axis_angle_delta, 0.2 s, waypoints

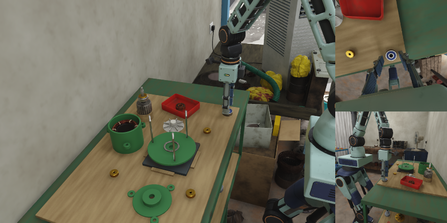R 377 -194 54, 0 0 -100, 0 -100 0, 54. Base. Camera 203 735 683, 35 -75 -57, -92 -37 -7

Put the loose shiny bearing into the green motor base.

position: 0.1 0.0 -1.0; rotation: 0.06 -0.89 -0.45 0.1
base: 0.0 0.0 0.0
